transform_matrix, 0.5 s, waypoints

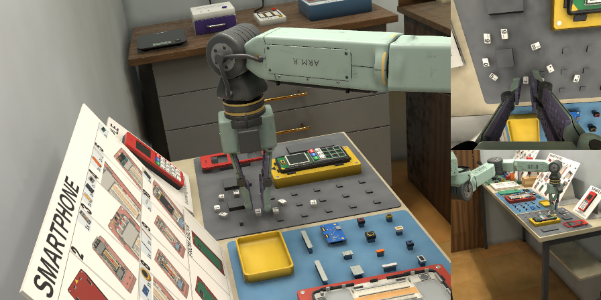R 782 63 795, 0 0 -100, -100 1 0, 15. Base. Camera 801 934 1259, 2 -92 -39, -99 4 -14
matrix: -0.007 -1.000 0.002 0.782 -1.000 0.007 0.004 0.063 -0.004 -0.002 -1.000 0.795; gripper: 0.015
base: 0.000 0.000 0.000

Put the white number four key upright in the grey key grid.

matrix: -0.007 -1.000 0.002 0.783 -1.000 0.007 0.005 0.063 -0.005 -0.002 -1.000 0.783
